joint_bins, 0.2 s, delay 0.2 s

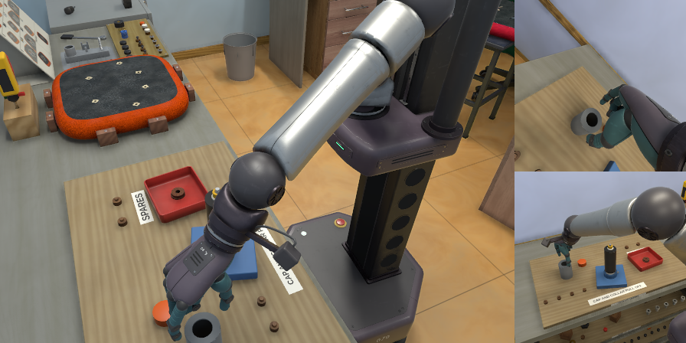R joints -67 49 -40 80 28 24 9, 564 409 895, 2 1 -100, 96 29 2, 46, tips 15 5 124, 15 89 126, 6 44 74, -10 40 66, -22 39 59. Torso joints 618. Camera 596 759 1478, -25 -72 -65, -94 34 0

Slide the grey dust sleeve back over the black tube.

130 133 132 129 130 121 127 122 128 128 128 128 128 128 128 128 128 128 128 128 128 128 128 128
